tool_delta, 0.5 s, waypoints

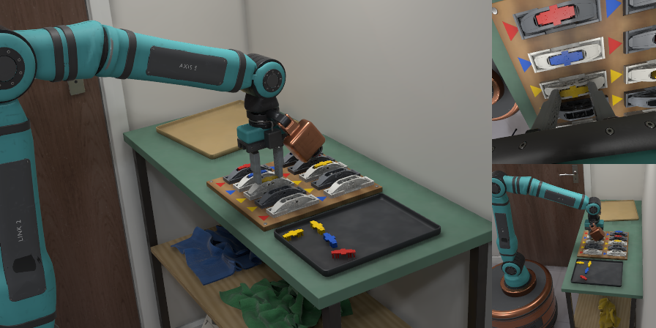R -13 709 1536, 0 100 0, 87 0 49, 43. Camera 761, -4 40 91, 100 9 0

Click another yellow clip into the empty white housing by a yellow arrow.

R500499504500500500510
